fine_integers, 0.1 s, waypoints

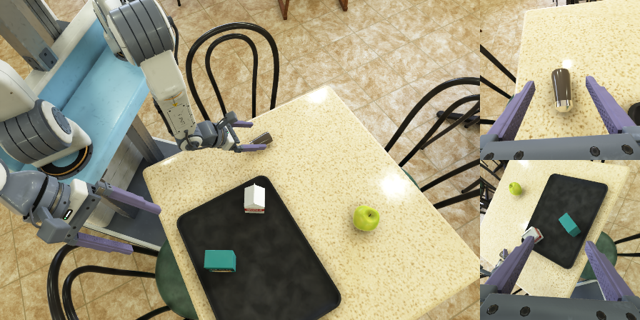R 561 -300 1058, 59 10 -80, -37 -85 -38, 80. L 662 96 796, 58 54 -61, 68 -73 0, 80. Camera 799 -353 1569, -18 41 -89, 95 30 -6
56098,-29957,105817,-26641,7052,-8324,8000,66245,9596,79628,-23875,-9341,-11706,7952

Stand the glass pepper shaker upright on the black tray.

56088,-29950,105831,-26638,7055,-8323,8000,66793,9922,78515,-23876,-9353,-11706,7152
